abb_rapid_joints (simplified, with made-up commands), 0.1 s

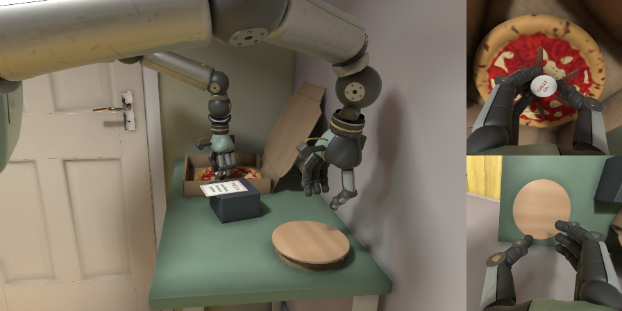R joints 103 24 -117 59 -69 32 37, 677 -202 148, 0 23 -97, -2 97 23, 36, tips 0 -28 145, 23 26 146, 0 26 146, -23 26 146. L joints 95 28 -123 62 -64 18 47, 654 293 28, 1 0 -100, -17 99 -1, 36, tips 0 28 144, 23 -11 146, 0 -26 146, -23 -11 146. Torso joints 717. Base. Camera 223 -703 440, 41 86 -30, 90 -43 0
T_ROB_R: MoveAbsJ [103.2,24.1,-116.6,59.0,-69.2,31.9,36.8], v10, fine, tool0;
T_ROB_R: g_MoveTo 36.0;
T_ROB_R: Set_thumb [0.0,-27.7,145.0];
T_ROB_R: Set_index [23.0,26.0,146.4];
T_ROB_R: Set_middle [0.0,26.0,146.4];
T_ROB_R: Set_ring [-23.0,26.0,146.4];
T_ROB_L: MoveAbsJ [95.2,27.8,-123.1,62.1,-63.6,17.8,46.9], v10, fine, tool0;
T_ROB_L: g_MoveTo 35.9;
T_ROB_L: Set_thumb [0.0,27.5,144.5];
T_ROB_L: Set_index [23.0,-11.1,146.2];
T_ROB_L: Set_middle [0.0,-26.1,146.4];
T_ROB_L: Set_ring [-23.0,-10.5,146.5];
Set_torso [717.1];
Set_base [0.0,0.0,0.0];

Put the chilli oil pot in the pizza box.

T_ROB_R: MoveAbsJ [103.2,24.1,-116.6,58.9,-69.2,31.9,36.8], v10, fine, tool0;
T_ROB_R: g_MoveTo 35.8;
T_ROB_R: Set_thumb [0.0,-27.7,144.5];
T_ROB_R: Set_index [23.0,26.3,146.5];
T_ROB_R: Set_middle [0.0,26.3,146.5];
T_ROB_R: Set_ring [-23.0,26.3,146.5];
T_ROB_L: MoveAbsJ [95.0,27.8,-123.2,62.0,-63.5,17.9,46.9], v20, fine, tool0;
T_ROB_L: g_MoveTo 65.3;
T_ROB_L: Set_thumb [0.0,45.5,144.5];
T_ROB_L: Set_index [23.0,-38.1,145.2];
T_ROB_L: Set_middle [0.0,-43.1,146.4];
T_ROB_L: Set_ring [-23.0,-37.5,145.5];
